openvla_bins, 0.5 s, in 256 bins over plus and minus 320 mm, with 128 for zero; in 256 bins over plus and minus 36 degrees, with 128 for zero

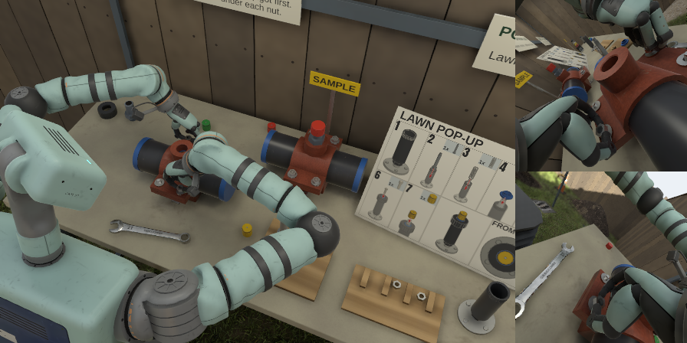R -193 44 1175, 1 63 77, -88 -36 31, 6, tips 15 25 90, 15 51 92, 5 37 54. L -186 -83 1284, 1 63 77, -95 -24 21, 6, tips 16 -25 90, 15 -50 91, 5 -38 52. Base. Camera 1018, -1 -63 -77

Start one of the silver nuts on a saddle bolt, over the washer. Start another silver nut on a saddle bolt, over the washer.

128 128 128 128 128 128 32 128 126 128 128 131 129 128 128 128 128 128 128 128 128 128 30 128 132 130 127 124 129 128 128 128 128 128 128
